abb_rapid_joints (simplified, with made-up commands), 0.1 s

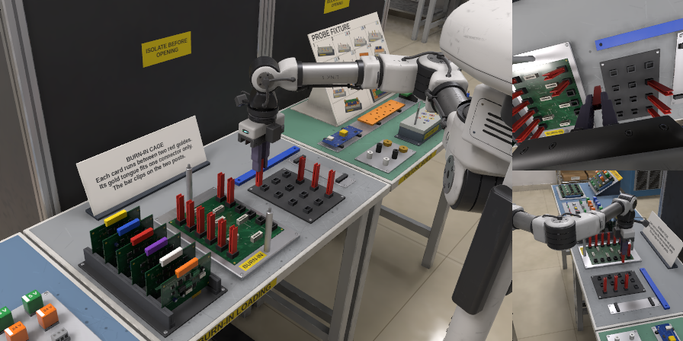R joints 43 94 -92 102 -86 87 -137, 741 69 107, -1 0 -100, 28 -96 0, 14. Torso joints 643. Base. Camera -121 686 737, 70 -49 -52, -55 -83 5
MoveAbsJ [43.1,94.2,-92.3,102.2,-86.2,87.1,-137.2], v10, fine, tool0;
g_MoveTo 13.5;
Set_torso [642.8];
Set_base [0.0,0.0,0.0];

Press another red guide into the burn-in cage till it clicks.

MoveAbsJ [38.3,94.2,-92.5,104.5,-86.2,86.7,-130.3], v400, fine, tool0;
g_MoveTo 0.0;
